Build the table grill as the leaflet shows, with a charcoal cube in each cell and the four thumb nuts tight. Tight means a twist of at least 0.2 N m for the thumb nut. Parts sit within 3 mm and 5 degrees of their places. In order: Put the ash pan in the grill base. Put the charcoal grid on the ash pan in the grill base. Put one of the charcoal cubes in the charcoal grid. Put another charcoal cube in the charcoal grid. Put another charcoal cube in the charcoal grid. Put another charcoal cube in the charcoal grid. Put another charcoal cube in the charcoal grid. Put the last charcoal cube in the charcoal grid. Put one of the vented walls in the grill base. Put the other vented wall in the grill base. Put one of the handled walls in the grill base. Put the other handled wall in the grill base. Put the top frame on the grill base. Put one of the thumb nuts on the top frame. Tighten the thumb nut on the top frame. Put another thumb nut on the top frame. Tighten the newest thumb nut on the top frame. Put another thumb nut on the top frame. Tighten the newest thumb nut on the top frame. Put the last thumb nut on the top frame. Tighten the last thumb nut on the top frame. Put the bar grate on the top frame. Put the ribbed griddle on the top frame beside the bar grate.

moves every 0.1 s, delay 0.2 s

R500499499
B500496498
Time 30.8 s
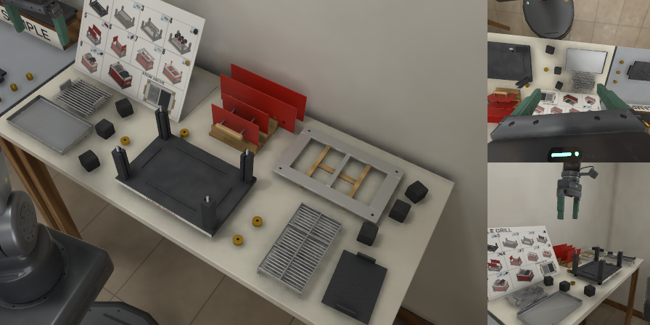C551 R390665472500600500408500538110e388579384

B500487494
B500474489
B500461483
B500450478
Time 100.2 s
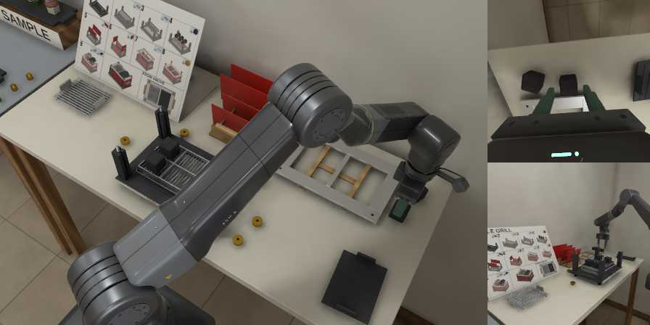C551 R601738407500600500445500417056e528629380

R498509499
R499505500
R499502500
hold
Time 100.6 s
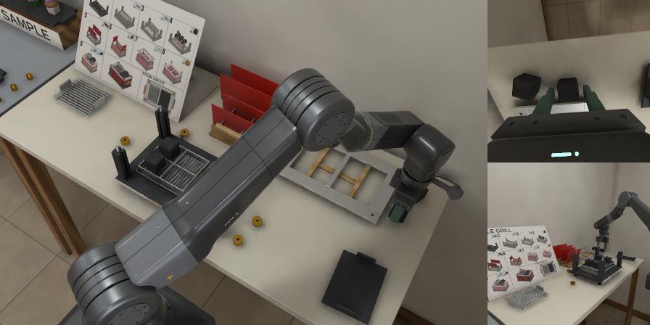C551 R600743407500600500445500417056e529631381

hold
R499499499500500500474
hold
hold
hold
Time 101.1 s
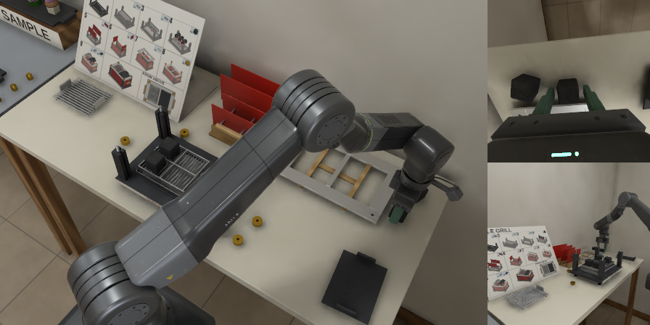C551 R600744407500600500445500417056e529632381

hold
hold
R498497500
R496488501500500500490
R491477502
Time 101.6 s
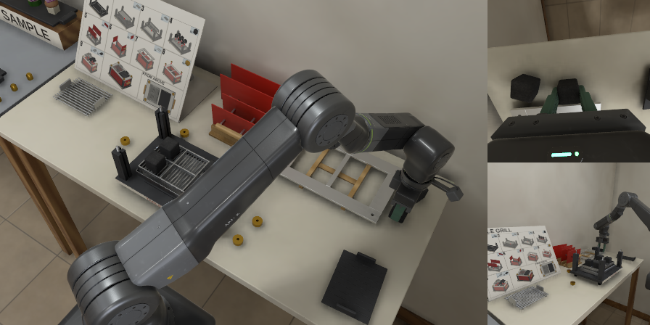C551 R600744407500600500445500417037e529631381

R478471504
R465471507
R455474509
R451477510
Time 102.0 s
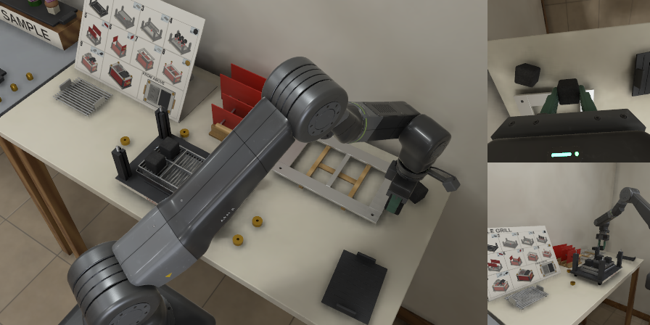C551 R592733409500600500445500417037e522621380

R450478510
R450478510
R449479510
R449479511
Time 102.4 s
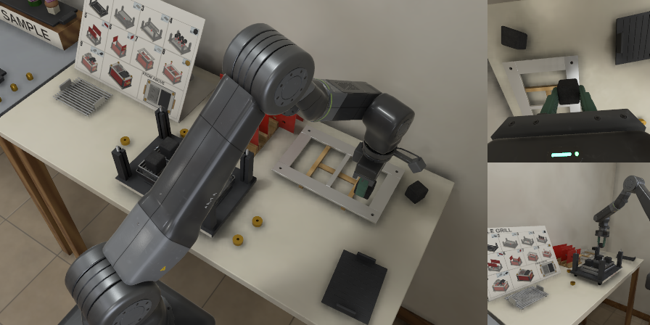C551 R571724414500600500445500417037e507607380

R450478511
R450478510
R450478510
R450478510
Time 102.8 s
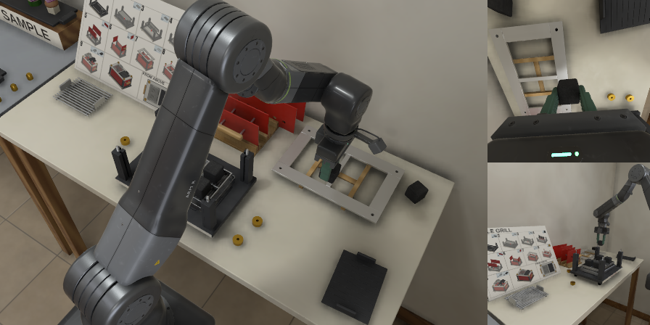C551 R549715418500600500445500417037e491596377

R450479510
R450479510
R450480510
R449483510
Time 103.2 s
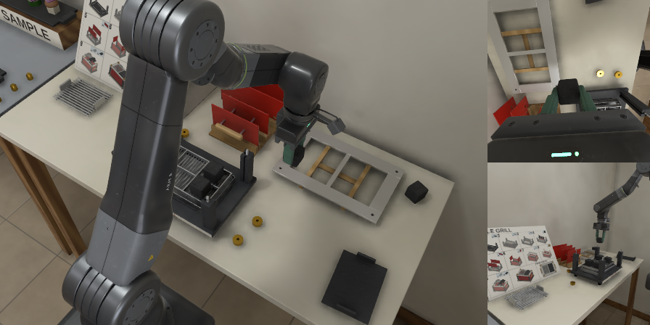C551 R527706423500600500445500417037e476588373

R448489510
R447495510
R448503511
R449511511
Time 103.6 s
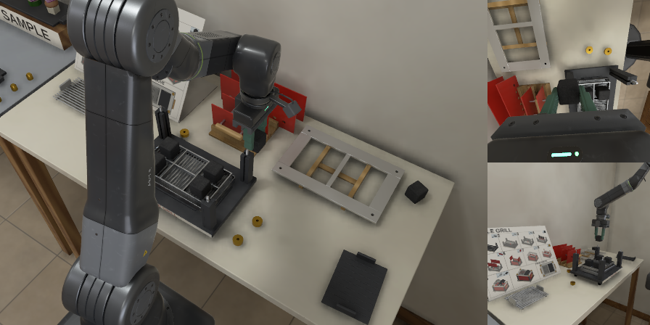C551 R505701428500600500445500417037e464584368

R452521509500499501500
R456528509
R461530508
R466529506
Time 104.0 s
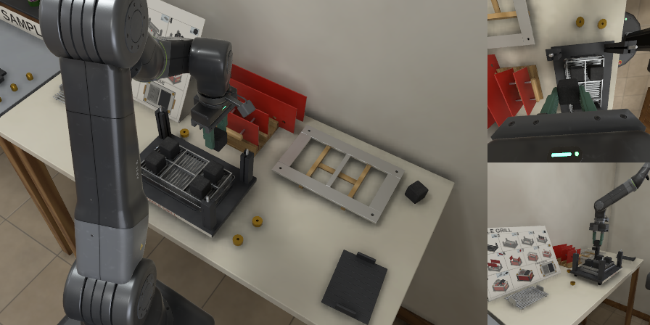C551 R484709432500600500446500416037e457585373

R475526504
R484524502
R492518501
R497512500
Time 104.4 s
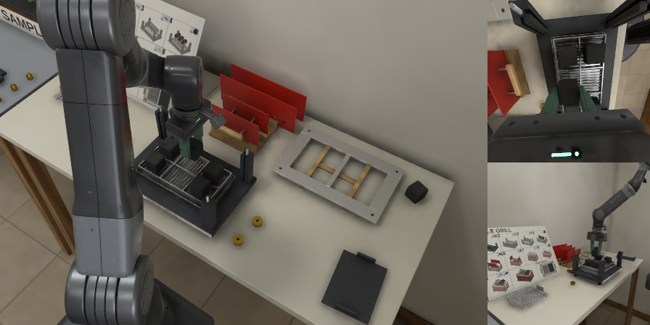C551 R472721435500600500446499416037e453589382

R499506499
hold
hold
hold
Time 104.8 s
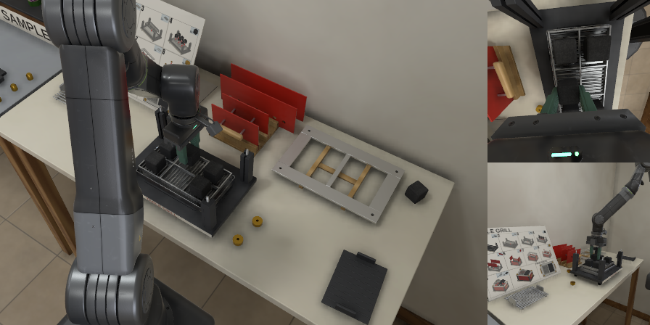C551 R471725435499600500446499416037e453591385

hold
hold
R501499498
hold
R501499499
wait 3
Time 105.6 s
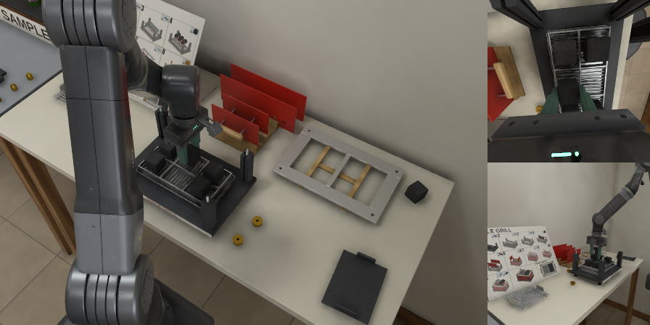C551 R472725435499600500446499416037e453591385

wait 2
R501505498
R501511498
R500511499
R500507499
R500503499
